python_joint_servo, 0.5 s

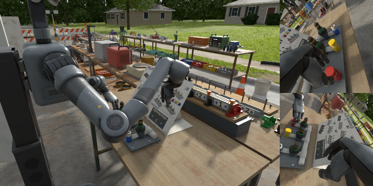R joints 17 55 1 111 86 -89 -35, 524 -299 277, 0 0 -100, 42 91 0, 37, tips 16 20 123, 26 74 124, 6 74 125, -13 40 66. L joints -10 30 -31 132 34 -72 -22, 374 81 93, 0 0 -100, -45 89 0, 39, tips 17 -19 123, 26 -75 124, 6 -75 124, -13 -40 66. Torso joints 769. Base. Camera -14 -903 665, 49 78 -39, 85 -53 0
right.servo_j([0.294, 0.959, 0.022, 1.937, 1.510, -1.547, -0.616])
right.gripper.move(0.037)
right.move_thumb(0.016, 0.020, 0.123)
right.move_index(0.026, 0.074, 0.124)
right.move_middle(0.006, 0.074, 0.125)
right.move_ring(-0.013, 0.040, 0.066)
left.servo_j([-0.177, 0.519, -0.550, 2.309, 0.594, -1.252, -0.387])
left.gripper.move(0.039)
left.move_thumb(0.017, -0.019, 0.123)
left.move_index(0.026, -0.075, 0.124)
left.move_middle(0.006, -0.075, 0.124)
left.move_ring(-0.013, -0.040, 0.066)
torso.move(0.769)
base.move(0.000, 0.000, 0.000)

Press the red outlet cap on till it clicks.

right.gripper.move(0.038)
right.move_index(0.026, 0.074, 0.125)
right.move_ring(-0.013, 0.041, 0.066)
left.servo_j([-0.185, 0.516, -0.563, 2.271, 0.586, -1.212, -0.407])
